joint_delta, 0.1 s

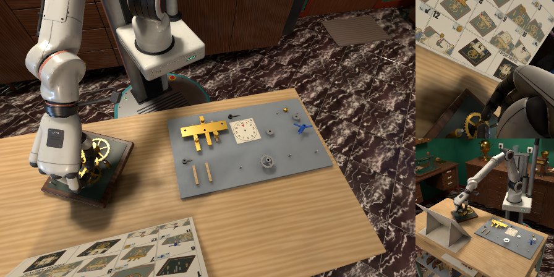R joints 45 15 109 -1 20 -15, 520 -430 54, -2 -5 -100, 77 -63 2, 0, tips 24 50 155, 26 78 158, 9 63 94, -14 59 83, -30 57 76. Torso joints 391. Base. Camera 870 -300 661, -38 30 -87, 55 83 5

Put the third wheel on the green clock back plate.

R499502501500496502500t501504498i501496498m500500500r500500500l500500501 B500500500
